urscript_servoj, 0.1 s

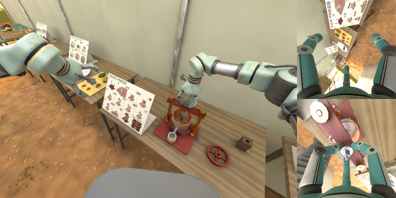R joints 95 26 -104 76 -111 95 -67, 590 -161 260, 0 0 -100, -5 -100 0, 26, tips 0 -20 146, 19 10 147, -18 11 146. L joints 108 66 -91 130 -150 108 -135, 510 344 442, 64 18 -74, -71 -22 -67, 130, tips 0 74 147, 63 -36 147, -63 -36 147. Torso joints 497. Base. Head 6 44. Camera 110 10 736, 71 7 -70, 10 -100 0
servoj([1.6613, 0.4506, -1.8183, 1.3218, -1.9379, 1.6590, -1.1733]) # right
rq_move(208) # right
set_thumb([0.000, -0.020, 0.146]) # right
set_index([0.019, 0.010, 0.147]) # right
set_middle([-0.018, 0.011, 0.146]) # right
servoj([1.8883, 1.1474, -1.5851, 2.2671, -2.6191, 1.8847, -2.3599]) # left
rq_move(22) # left
set_thumb([0.000, 0.074, 0.147]) # left
set_index([0.063, -0.036, 0.147]) # left
set_middle([-0.063, -0.036, 0.147]) # left
set_torso([0.497])
set_base([0.000, 0.000, 0.0000])
set_head([0.0988, 0.7643])

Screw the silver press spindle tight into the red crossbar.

servoj([1.6338, 0.4586, -1.7670, 1.3237, -1.9913, 1.7005, -0.5732]) # right
rq_move(236) # right
set_thumb([0.000, -0.005, 0.139]) # right
set_index([-0.001, 0.000, 0.136]) # right
set_middle([-0.002, 0.000, 0.137]) # right
servoj([1.8891, 1.1470, -1.5852, 2.2685, -2.6195, 1.8860, -2.3593]) # left
rq_move(20) # left
set_middle([-0.063, -0.037, 0.147]) # left
set_base([0.000, 0.000, -0.0004])
set_head([0.0976, 0.7644])
